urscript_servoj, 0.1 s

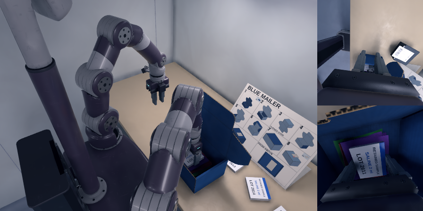R joints -37 53 17 86 0 24 38, 403 70 40, 0 -1 -100, 0 100 -1, 83. L joints 19 5 26 109 0 40 -110, 367 297 246, -1 0 -100, 100 0 -1, 28. Torso joints 807. Base. Camera -62 -437 951, 38 65 -66, 85 -53 -3
servoj([-0.6495, 0.9283, 0.2887, 1.5084, -0.0080, 0.4216, 0.6546]) # right
rq_move(31) # right
servoj([0.3365, 0.0876, 0.4550, 1.9050, 0.0006, 0.7036, -1.9112]) # left
rq_move(179) # left
set_torso([0.807])
set_base([0.000, 0.000, 0.0000])

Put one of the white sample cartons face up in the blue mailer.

servoj([-0.6480, 0.9389, 0.2923, 1.5034, -0.0077, 0.4118, 0.6526]) # right
rq_move(37) # right
